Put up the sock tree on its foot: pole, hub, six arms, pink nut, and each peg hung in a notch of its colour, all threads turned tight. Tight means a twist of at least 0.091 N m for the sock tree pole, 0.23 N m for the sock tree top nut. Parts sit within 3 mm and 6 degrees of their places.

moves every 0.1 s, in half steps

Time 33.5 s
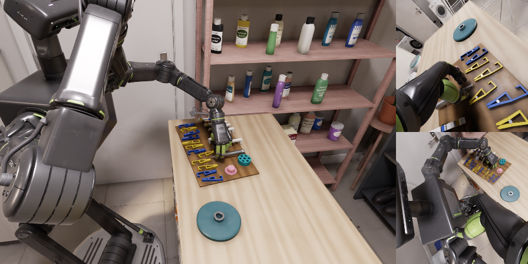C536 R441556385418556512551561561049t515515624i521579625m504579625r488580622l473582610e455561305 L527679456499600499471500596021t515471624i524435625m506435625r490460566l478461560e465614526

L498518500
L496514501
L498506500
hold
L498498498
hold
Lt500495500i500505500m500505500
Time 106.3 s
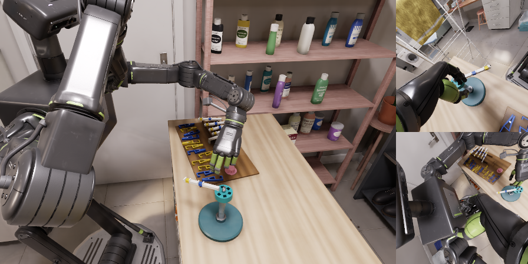C536 R441556385418556512551560561049t515515624i521579625m504579625r488580622l473582610e455561305 L521638397489599496531507595019t515470624i524436626m507436626r490460566l479461559e496597482

L523510610491486506500e474514589
L525514607491486506500
L525518605491484506500
L523520606493482507500
L523520606495482507500
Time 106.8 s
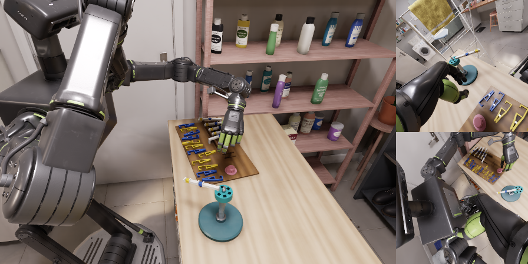C536 R441556385418556512551560561049t515515624i521579625m504579625r488580622l473582610e455561305 L528643427485598486515516597019t515470624i524436626m506436625r490460566l479461559e487602505

L525522605497480505500e466506554
L522524602499478504500e465502550
L522524602502478502500e468500543
L522524602506478499500
L521526600510476498500
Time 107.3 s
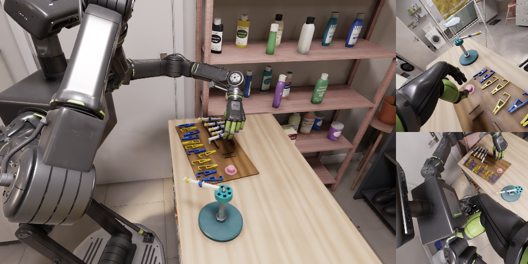C536 R441556385418556512551561561049t515515624i521579625m504579625r488580622l473582610e455561305 L535650456486598484494515599019t515470624i524436626m506436625r490460566l479461559e477603519

L521526598513474495500
L523526597515476493500
L521528598515476493500
L521530596513476491500e480496520
L521532596513478491500e485496515
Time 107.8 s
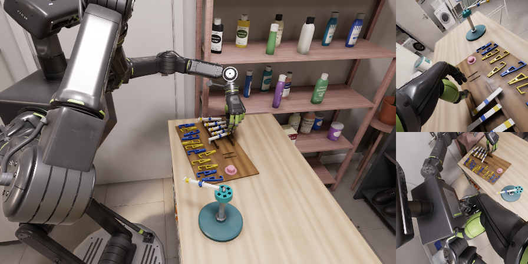C536 R441556385418556512551561561049t515515624i521579625m504579625r488580622l473582610e455561305 L542659484495600494472504596019t515470624i524436626m506436625r490460566l479461559e469603526

L523534595513478491500e488500511
L520538590509480494500
L517538578506484497500
L512536549504490497500
L504532522504494497500
